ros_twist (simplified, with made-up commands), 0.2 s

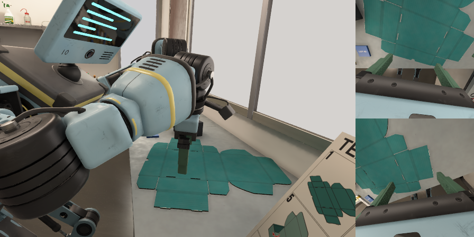R 538 -219 136, 1 22 -98, -16 -96 -22, 110. L 498 19 187, 0 0 -100, 0 -100 0, 110. Base. Camera 497 -709 351, 3 97 -25, 100 -2 5

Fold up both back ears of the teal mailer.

right_twist: {linear: {x: 0.018, y: 0.060, z: 0.028}, angular: {x: -0.19, y: -0.01, z: 0.19}}
right_gripper: {position: 0.110}
left_twist: {linear: {x: 0.000, y: 0.000, z: 0.000}, angular: {x: 0.00, y: 0.00, z: 0.00}}
left_gripper: {position: 0.110}
cmd_vel: {linear: {x: 0.000, y: 0.000}, angular: {z: 0.00}}
